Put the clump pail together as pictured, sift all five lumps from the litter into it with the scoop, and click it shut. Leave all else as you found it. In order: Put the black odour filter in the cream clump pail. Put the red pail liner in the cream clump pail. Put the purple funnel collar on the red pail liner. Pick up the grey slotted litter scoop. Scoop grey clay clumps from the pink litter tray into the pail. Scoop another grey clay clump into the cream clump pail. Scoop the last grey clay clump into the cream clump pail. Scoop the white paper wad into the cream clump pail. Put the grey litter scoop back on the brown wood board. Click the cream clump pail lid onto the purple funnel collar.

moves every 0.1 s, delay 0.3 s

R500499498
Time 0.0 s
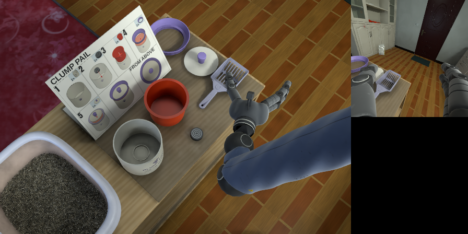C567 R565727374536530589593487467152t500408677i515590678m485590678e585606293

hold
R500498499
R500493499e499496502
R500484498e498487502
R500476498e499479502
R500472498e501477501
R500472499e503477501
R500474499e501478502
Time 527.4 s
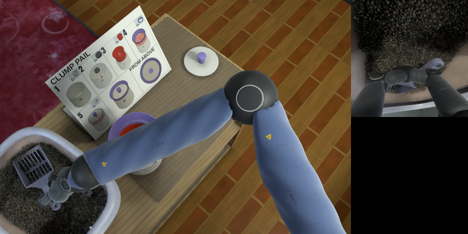C567 R397779303444583508468488406000t500498664i515474619m485532679e540660327

R496495498511500508500e493501497
R496487493507500505500e494495495
R497478488e498489494
R500475484500499500500e501487495
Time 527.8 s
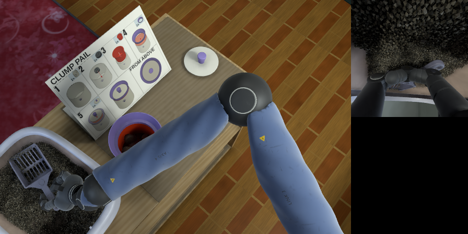C567 R396782303432569526469505405000t500498664i515474619m485532679e537663326

R506473484498497499500e510484498
R512474485498494498500
R519475486498491497500
R523474486498489497500
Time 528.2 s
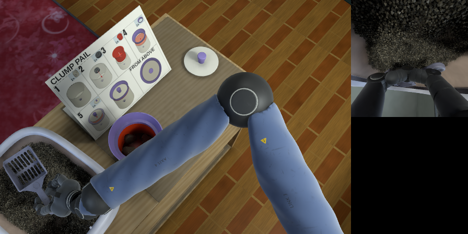C567 R396772298431567525471506405000t500498664i515474619m485532679e538656324

R525475486497488497500e538489511
R526476486497488498500e538490510
R526478485497489498500e535491508
R527481483498491497500
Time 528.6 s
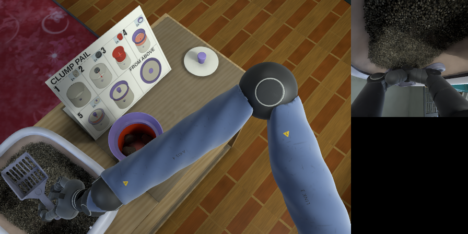C567 R405762292430571513485503401000t500498664i515474619m485532679e551650326

R528484480498494498500
R529488478499497498500
R529490478e518491500
R527492478499499499500e515490498
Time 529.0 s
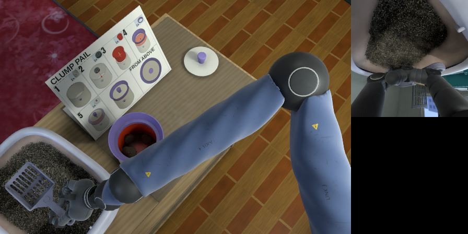C567 R416755285431573503497500400000t500498664i515474619m485532679e564645328

R517495485
hold
hold
hold
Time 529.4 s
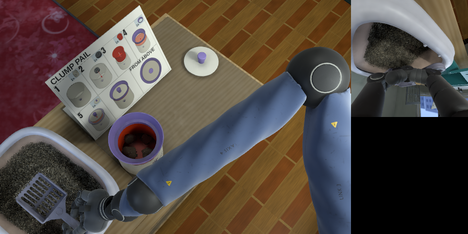C567 R426751278432573501498500400000t500498664i515474619m485532679e569641327

R500499499
hold
hold
R495499491
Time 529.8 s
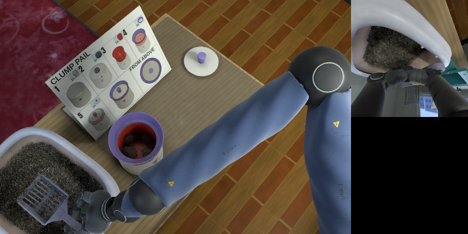C567 R426752278432573501498499400000t500498664i515474619m485532679e570641327

R488499483
R500499499500500499500
R522499528500500498500e537507513
R517498517498500498500e523503507
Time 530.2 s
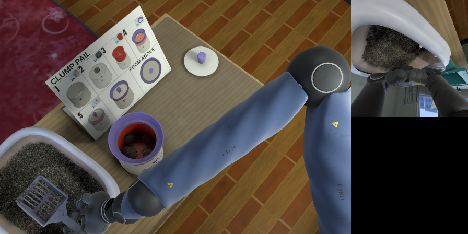C567 R424752275432573501498499400000t500498664i515474619m485532679e566640326

R486499475497500496500e472494490
R476500463497500495500e459492485
R504501503497500494500e509501503
R530498537496500495500e546509517
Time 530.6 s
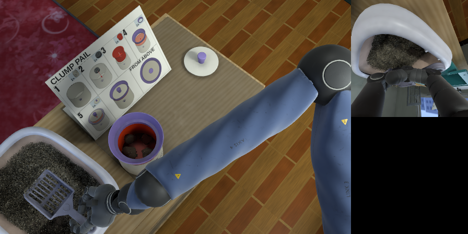C567 R427751277434576498498496400000t500498664i515474619m485532679e568640327

R512497510496500496500e511504505
R477499464497500497500e457495485
R481501474499500497500e473497491
R517500523e532507512
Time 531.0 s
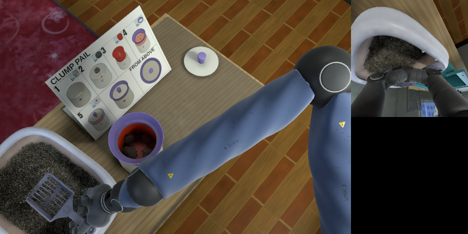C567 R431752280440580494498491400000t500498664i515474619m485532679e573640328

R524497529
R492497484
R475500465e460496487
R501501503e507501502
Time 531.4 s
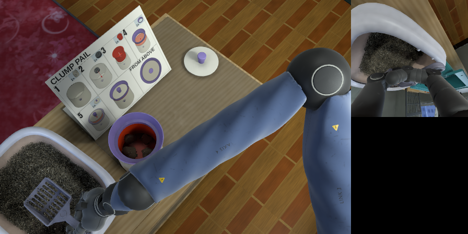C567 R431752281442581494497490401000t500498664i515474619m485532679e574640328

R526498535e544508516
R509496508e510505506
R482499472e467497490
R482501475
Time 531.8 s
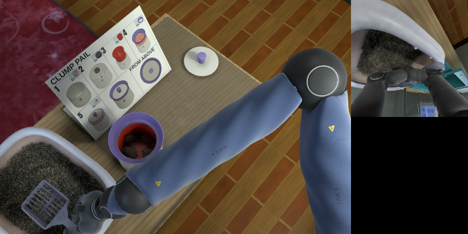C567 R428753278443582494497491400000t500498664i515474619m485532679e567639325

R500499501
R510497512
hold
R501499499
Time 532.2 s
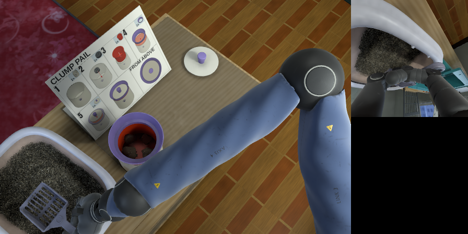C567 R426753274442582494497490401000t500498664i515474619m485532679e565638325

hold
hold
hold
hold
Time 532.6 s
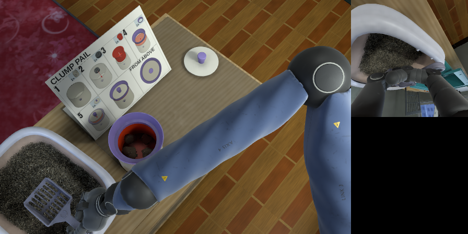C567 R428752276442581493497490401000t500498664i515474619m485532679e569639326

R500499499
hold
hold
hold
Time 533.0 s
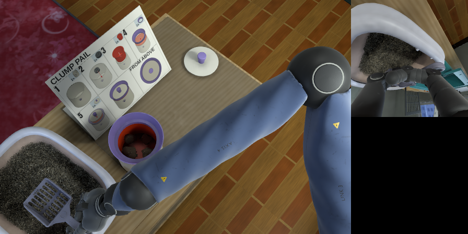C567 R428752277442581493497490401000t500498664i515474619m485532679e569639326

hold
hold
hold
hold
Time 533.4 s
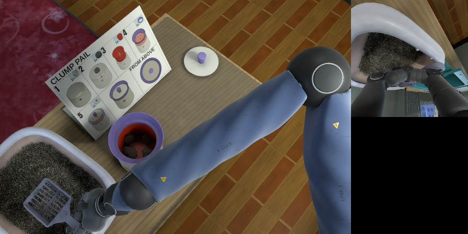C567 R428752276442581493497490401000t500498664i515474619m485532679e569639326

hold
hold
hold
hold
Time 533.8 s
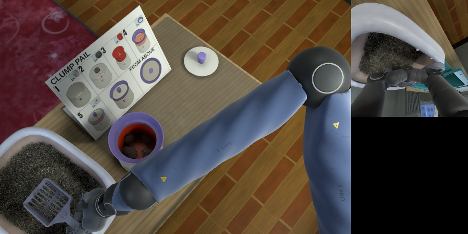C567 R428752276442581493497490401000t500498664i515474619m485532679e569639326

hold
hold
hold
hold
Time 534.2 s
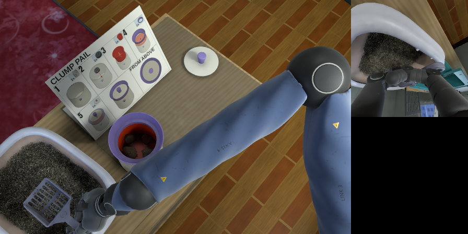C567 R428752276442581493497490401000t500498664i515474619m485532679e569639326

hold
hold
hold
hold
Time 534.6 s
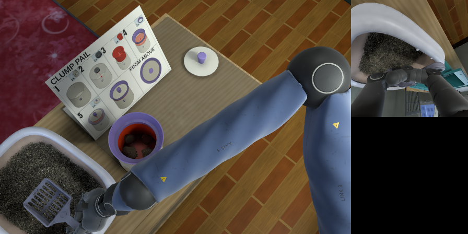C567 R428752276442581493497490401000t500498664i515474619m485532679e569639326

hold
hold
hold
hold
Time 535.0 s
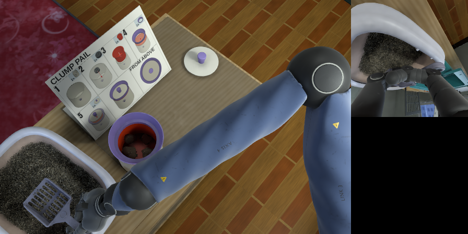C567 R428752276442581493497490401000t500498664i515474619m485532679e569639326

hold
hold
hold
hold
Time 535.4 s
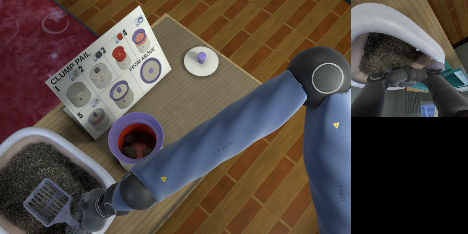C567 R428752276442581493497490401000t500498664i515474619m485532679e569639326

hold
hold
hold
hold
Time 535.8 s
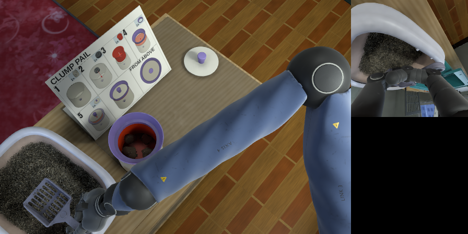C567 R428752276442581493497490401000t500498664i515474619m485532679e569639326

hold
hold
hold
hold
